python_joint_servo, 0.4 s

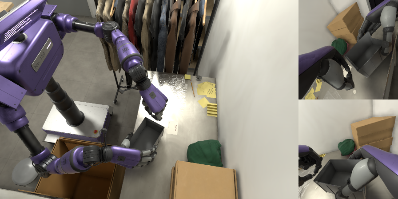R joints 32 33 0 106 49 -74 54, 881 -408 140, 29 70 -65, 92 -39 0, 151, tips 25 -8 219, 37 169 219, 7 170 220, -22 169 214, -49 179 180. L joints 96 -5 -85 54 73 -61 27, 919 -216 148, 1 0 -100, -81 59 -1, 0, tips 29 -62 196, 31 -99 199, 12 -77 117, -17 -73 104, -38 -71 94. Torso joints 445. Camera 996 -789 1287, -9 52 -85, 99 16 -1
right.servo_j([0.567, 0.567, 0.001, 1.847, 0.857, -1.284, 0.948])
right.gripper.move(0.151)
right.move_thumb(0.025, -0.008, 0.219)
right.move_index(0.037, 0.169, 0.219)
right.move_middle(0.007, 0.170, 0.220)
right.move_ring(-0.022, 0.169, 0.214)
right.move_little(-0.049, 0.179, 0.180)
left.servo_j([1.678, -0.090, -1.487, 0.948, 1.275, -1.063, 0.465])
left.gripper.move(0.000)
left.move_thumb(0.029, -0.062, 0.196)
left.move_index(0.031, -0.099, 0.199)
left.move_middle(0.012, -0.077, 0.117)
left.move_ring(-0.017, -0.073, 0.104)
left.move_little(-0.038, -0.071, 0.094)
torso.move(0.445)

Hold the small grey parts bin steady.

right.servo_j([0.647, 0.552, -0.065, 1.730, 1.066, -1.285, 0.731])
right.gripper.move(0.136)
right.move_thumb(0.026, 0.017, 0.223)
right.move_index(0.036, 0.149, 0.221)
right.move_middle(0.007, 0.161, 0.220)
right.move_ring(-0.022, 0.165, 0.214)
right.move_little(-0.049, 0.179, 0.181)
left.servo_j([1.722, -0.104, -1.467, 0.910, 1.440, -1.063, 0.229])
left.move_thumb(0.030, -0.067, 0.194)
left.move_index(0.032, -0.095, 0.196)
left.move_middle(0.012, -0.078, 0.113)
left.move_ring(-0.018, -0.074, 0.101)
left.move_little(-0.038, -0.072, 0.092)
torso.move(0.446)
